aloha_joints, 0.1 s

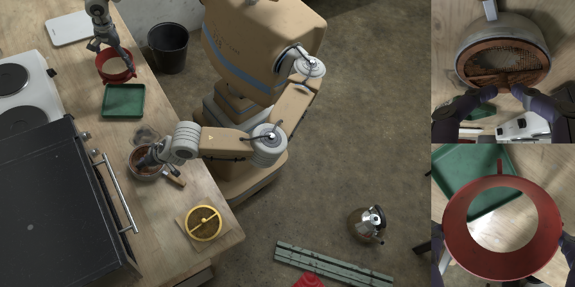R joints 138 15 -129 88 -67 43 -138, 443 -219 942, 0 0 -100, 42 -91 0, 124, tips 0 -74 146, 0 67 146. L joints 97 30 -85 73 -67 18 -26, 529 136 868, 15 -55 -82, 96 27 -1, 14, tips 0 17 143, 0 -14 143. Torso joints 369. Base. Camera 679 641 1823, -33 -38 -87, -81 59 5
[1.700, 0.524, -1.482, 1.273, -1.167, 0.316, -0.455, 0.11, 0.000, 0.017, 0.143, 0.000, -0.014, 0.143, 2.412, 0.267, -2.256, 1.530, -1.171, 0.750, -2.417, 0.99, 0.000, -0.074, 0.146, 0.000, 0.067, 0.146, 0.369, 0.000, 0.000, 0.000]

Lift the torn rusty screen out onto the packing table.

[1.675, 0.534, -1.481, 1.298, -1.146, 0.282, -0.448, 0.22, 0.000, 0.023, 0.146, 0.000, -0.023, 0.147, 2.412, 0.268, -2.256, 1.530, -1.172, 0.751, -2.417, 0.87, 0.000, -0.038, 0.152, 0.000, 0.015, 0.145, 0.369, 0.000, 0.000, -0.001]
